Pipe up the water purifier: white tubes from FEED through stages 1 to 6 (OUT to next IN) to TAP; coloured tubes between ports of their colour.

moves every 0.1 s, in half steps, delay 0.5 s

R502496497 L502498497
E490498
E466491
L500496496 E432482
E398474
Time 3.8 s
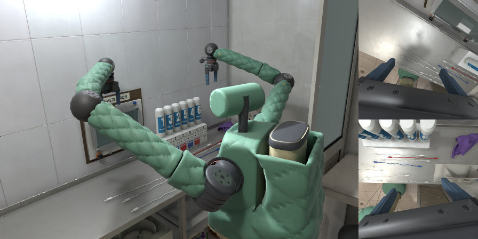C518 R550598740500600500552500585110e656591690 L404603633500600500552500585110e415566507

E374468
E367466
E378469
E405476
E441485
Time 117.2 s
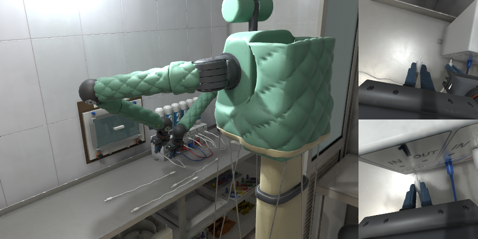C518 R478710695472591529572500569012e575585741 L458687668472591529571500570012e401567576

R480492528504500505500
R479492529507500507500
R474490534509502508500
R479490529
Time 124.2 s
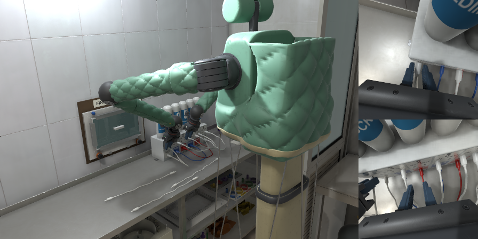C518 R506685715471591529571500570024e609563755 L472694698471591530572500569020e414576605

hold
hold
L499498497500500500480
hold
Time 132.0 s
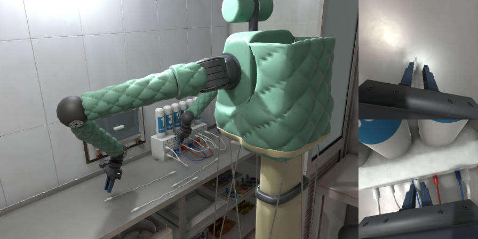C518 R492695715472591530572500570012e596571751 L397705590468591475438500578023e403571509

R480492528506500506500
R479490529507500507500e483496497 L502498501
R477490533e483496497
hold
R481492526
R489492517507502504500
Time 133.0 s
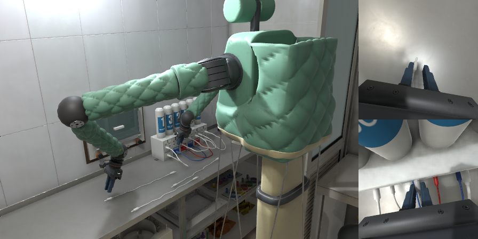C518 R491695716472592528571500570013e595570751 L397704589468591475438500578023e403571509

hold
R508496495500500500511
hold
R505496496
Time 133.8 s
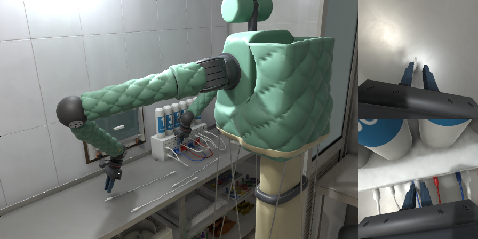C518 R492695715471591529571500570024e596570752 L397705590468591475438500578023e403571508

R507460485500510500500
R508460479500518500500
R504476474500528500500
R499498471500536500500
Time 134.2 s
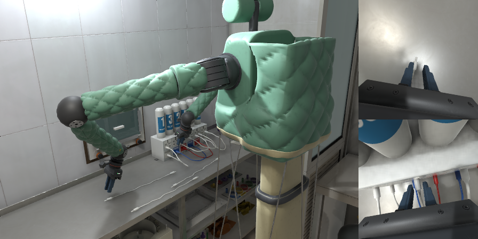C518 R492695715471591529571500570023e596569752 L397705590468591475438500578023e403571509

R493510465500540500500
R494512461500540500500
R491506457500540500500e448538477
R492502448500540500500
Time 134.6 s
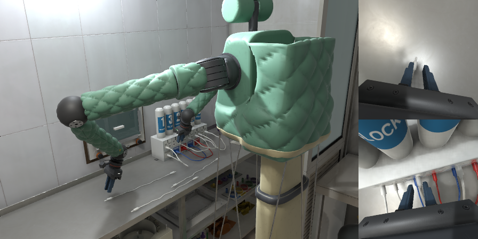C518 R493688712474591532577500564023e595568752 L397705590468591475438500578023e403571509

R489496441500540500500
R490498437500540500500
R487496438502540501500
R489498439502540501500
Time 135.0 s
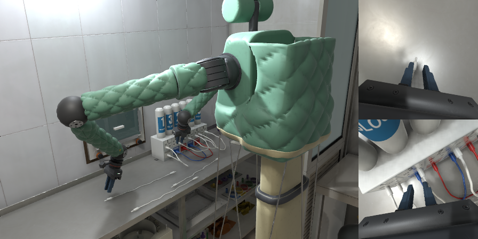C518 R491690705484591537592500539023e587577748 L397705590468591475438500578023e403571509

R489498439500538500500
R490502437500538500500
R489504439500540500500
R489506439499540502500
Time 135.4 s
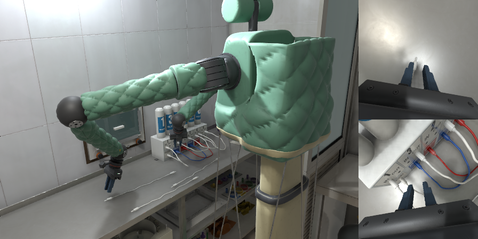C518 R488690693496591540599500511023e577585742 L397705590468591475438500578023e403571509

R489506439499540502500
R489508439500540500500
R491514443500540500500
R490520444500540500500
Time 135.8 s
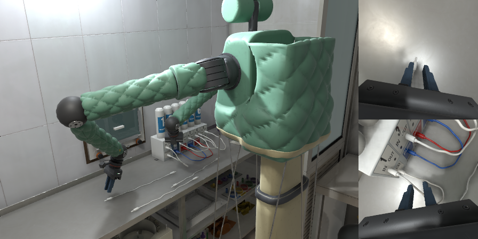C518 R485690680507591540599500483023e568594735 L397705590468591475438500578023e403571509

R492528453502540501500
R494534456500540500500
R496538462500536500500
R497536467500532500500
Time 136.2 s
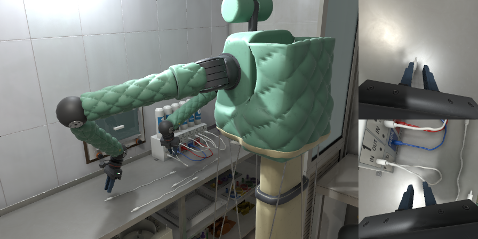C518 R482692668518591536590500455023e561604727 L397705590468591475438500578023e403571509

R499526478502524501500
R500516486501516503500
hold
hold
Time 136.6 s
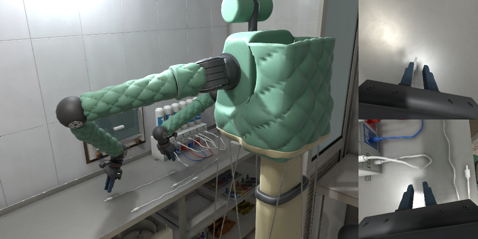C518 R480699658528591530573500432023e558614719 L397705590468591475438500578023e403571509

R503498499
R503498499
R503500499 L503498499
R503508499 L504508498
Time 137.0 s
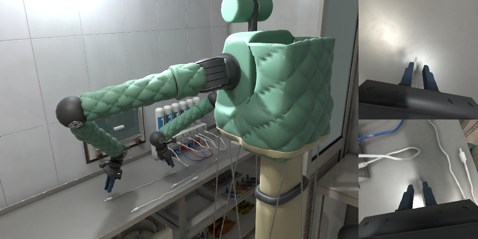C518 R479704653532591525561500421023e557619715 L397705590468591475438500578023e403571509

R503522499 L508520495
R506540499 L509540494e495520530
R506554499 L510552495e495526539
R504550500 L508548498
R502532501500500500500 L506530499
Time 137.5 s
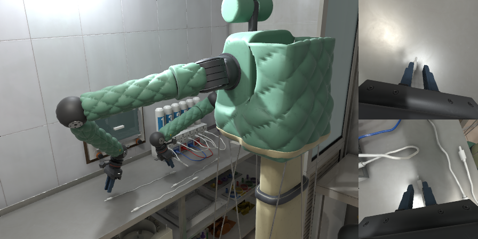C518 R479705653532591525562501421023e557619715 L397705590468591475438500578023e403571509

R503514499 L504512498
L504502498
hold
hold
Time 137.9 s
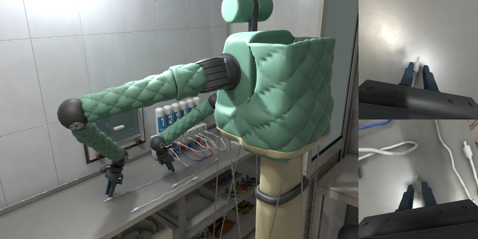C518 R480714653532591525561500421023e558624712 L398714589468591475438500578023e402575514

R504500498500500500477 L503498499500500500477
hold
hold
hold
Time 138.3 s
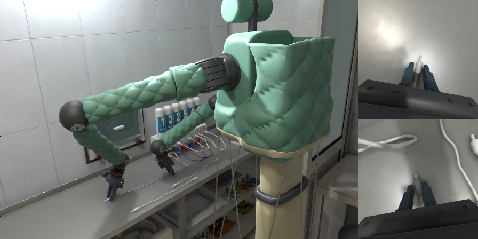C518 R480717653532591525561500421023e557624711 L398717589468591475438500578023e402576515

hold
hold
R502492501 L502492501
R500482500 L502480501
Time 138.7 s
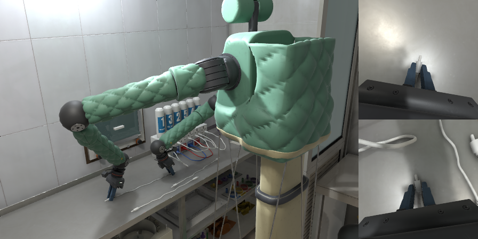C518 R480717653532591525561500421012e557624711 L399717588468591475438500578012e402576515

R501460503499496502500 L507458507500502500500
R503436507500490500500 L518436516502508501500
R505420515502480501500 L530420531502518501500
R508412524503470502500 L540412546502526501500e494470506
R510416532502464504500 L548416558502530501500
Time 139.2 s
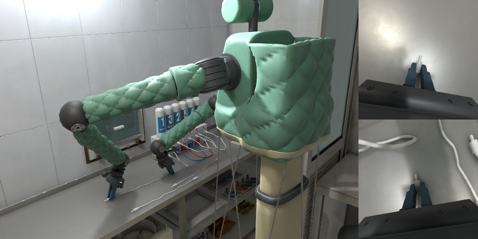C518 R480716653532591525561500421012e557624712 L398716589468591475438500578012e403576514

R511424540501462503500 L551424565503532502500
R516440546502462501500 L554440572503534502500
R520452550503462502500 L561452580503534502500
R524466555502464504500 L566468586503534502500e486506571
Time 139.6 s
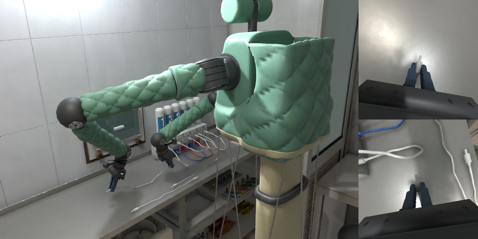C518 R480701656527591530572502430012e557614719 L403701595465592480447499585012e402570511

R528480560501464503500 L572482589504532500500e486508583
R531492564501466503500 L570492591504530500500e488512594
R532496565502466504500 L572494592504530500500
R532498562500466504500 L570496591504530500500
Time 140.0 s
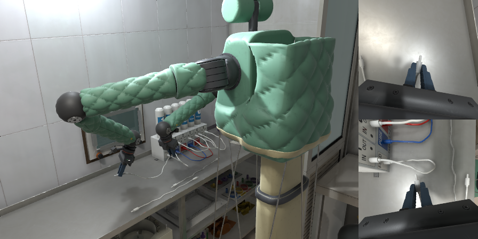C518 R483689665516591538588504452012e561601728 L414689610460591491469496595012e401568516

R531498560501466503500 L570496588504530500500
R529496559501466503500 L571498589504530500500e501512600
R529496558500466504500 L573498590504530500500
R528496560500466504500 L574496593504530498500
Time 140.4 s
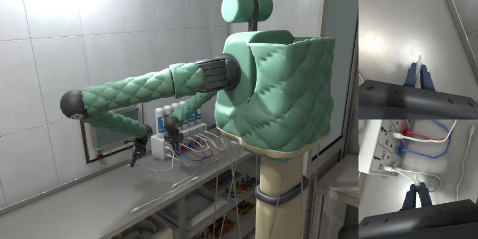C518 R488686678504591541597507476012e571591738 L428686629459591502491493599012e398570534

R530498561500466504500 L573496590504530498500
R528498557500466504500 L571496589503530499500e517510598
R528498557500464504500 L574498589504532500500e520508600
R527496555500464504500 L573496590506532499500
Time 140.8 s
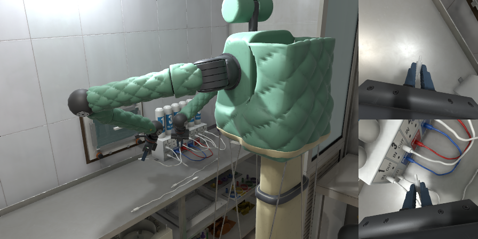C518 R494686691491591540600509501012e584583745 L443686647460591514512490599012e399573553

R525494551498464503500 L571494587504532498500
R521492546498462503500 L570492581504534498500
R516492538498462503500 L567492577504534498500e523496576
R513492532498462503500e547476508 L564492571504534498500e525494572
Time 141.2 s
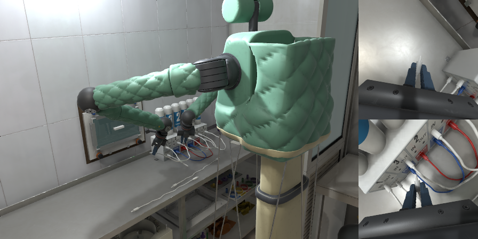C518 R500686704479591536596512526012e598575751 L458686667465591524534488593012e402575573

R509492527498462503500e551494506 L559490568504534498500e525494565
R502508520498468503500e535510501 L549508557504528498500e523502557
R491534511499480502500 L534534544504518498500e525522546
R485546502499490502500 L519546531501510498500e524532536
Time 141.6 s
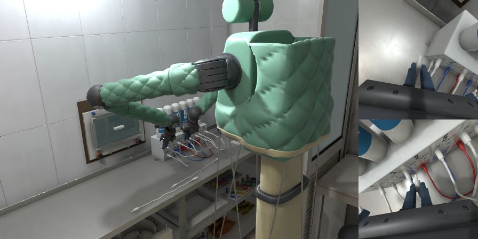C518 R504686713468590528585515550012e611568755 L472686684474590534555485582012e407576589

R485540498500496500500 L507540516
R492524495 L500524507
hold
hold
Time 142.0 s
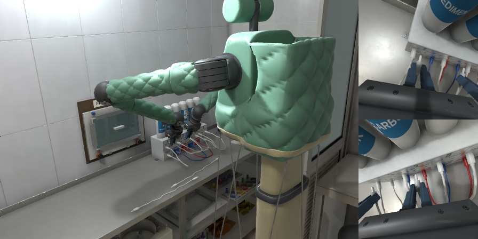C518 R504688718461590519572517568012e619568755 L482688697482590540569483570012e412576600

R502496497
hold
hold
hold
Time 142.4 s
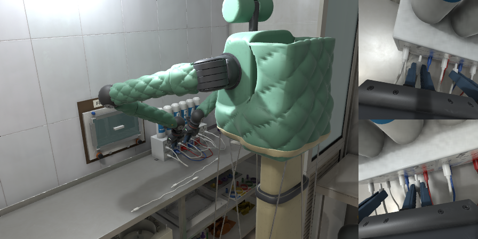C518 R502695718460590518570517569012e616572754 L483695700483590540571483569012e414580603

R496500495 L496500495
hold
hold
hold
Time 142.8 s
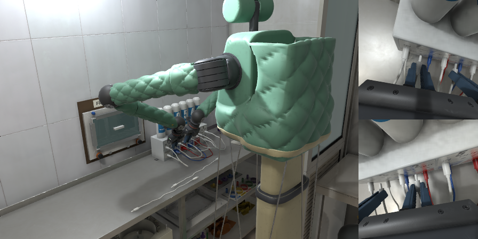C518 R502694718460590518570518569012e616572754 L483694700483590540571483569012e414580603

hold
hold
hold
R494496506 L495498504
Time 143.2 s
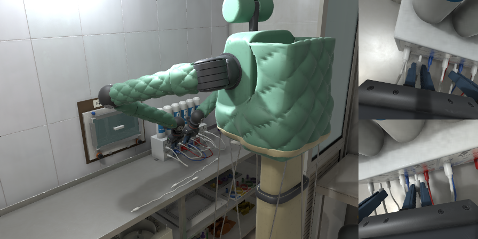C518 R501695718460590518570517569012e616572754 L482695700483590540571483569012e414580602

R488496511 L489498510
R482496517 L482496514502500501500
R479496518502500501500 L481496516
R480494521503500502500 L478494517503500502500
R478492524506502506500 L473492521504498505500
R475492529507502507500 L471490524506498506500
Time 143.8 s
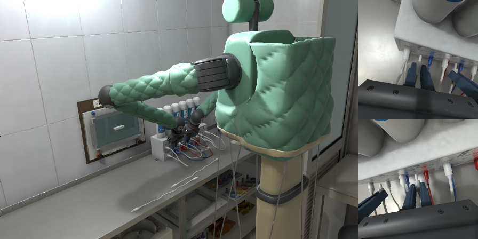C518 R501695719460590518570517569012e615572754 L482695700483590540570483569012e414580603

R474490531507502507500 L467492527507498507500
R475490532507502507500 L468492525
R476490530 L477494518
R482492522508502505500 L484496511
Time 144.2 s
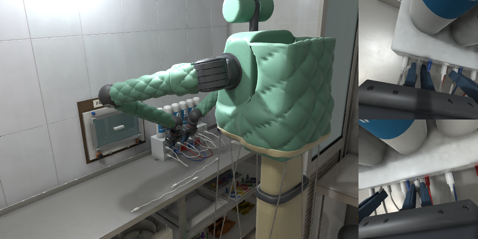C518 R498695722460590518570517569012e613572754 L479695703483590540571483568012e414579603

R491492511505502503500 L492498505503498502500
R498494503503502502500 L499498497502498501500
R502494497502500501500 L504500493500500500500
R503494495 L505500492500500500500
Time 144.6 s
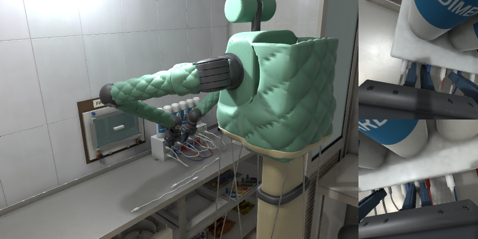C518 R497695723460590517570518569012e613572754 L478694704483590541571483568012e414579603

hold
hold
R502494497500500500512 L505500492498500499512
hold
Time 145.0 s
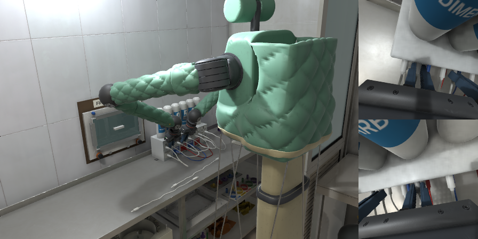C518 R497695723460590518570518569012e613572754 L477694704482589541571482569012e413579603

hold
hold
hold
hold
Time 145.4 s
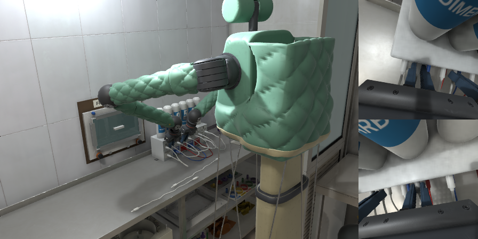C518 R497695723460590518570518569012e614572754 L477694704482589541571482568012e413580603

R502492497e484492499 L499492497
R505480496 L500480493
R514466490502504501500 L498466480500496500500e493480496
R531458477503512499500 L492458460499488502500e486478482
